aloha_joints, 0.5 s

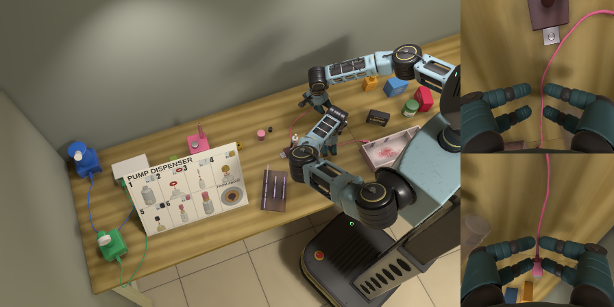R joints 71 16 -102 58 75 -75 54, 536 -151 58, -2 -20 -98, 100 -9 0, 3, tips 19 -10 109, 19 10 109, -19 13 111, -19 -13 111. L joints 60 3 -102 73 -117 72 47, 395 -41 23, 2 4 -100, 85 -53 -1, 15, tips 19 16 108, 19 -15 108, -19 -16 108, -19 16 108. Torso joints 811. Base. Camera 33 720 1472, 36 -29 -89, -66 -75 -3
[1.056, 0.046, -1.783, 1.276, -2.050, 1.259, 0.820, 0.14, 0.019, 0.016, 0.108, 0.019, -0.015, 0.108, -0.019, -0.016, 0.108, -0.019, 0.016, 0.108, 1.233, 0.272, -1.785, 1.005, 1.306, -1.305, 0.936, 0.03, 0.019, -0.010, 0.109, 0.019, 0.010, 0.109, -0.019, 0.013, 0.111, -0.019, -0.013, 0.111, 0.811, 0.000, 0.000, 0.000]

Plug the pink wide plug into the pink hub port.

[1.009, -0.010, -1.801, 1.123, -2.059, 1.188, 0.738, 0.12, 0.019, 0.016, 0.109, 0.019, -0.015, 0.109, -0.019, -0.016, 0.109, -0.019, 0.015, 0.109, 1.233, 0.272, -1.785, 1.005, 1.306, -1.305, 0.936, 0.03, 0.019, -0.010, 0.109, 0.019, 0.010, 0.109, -0.019, -0.011, 0.085, -0.019, 0.011, 0.085, 0.811, 0.000, 0.000, 0.000]
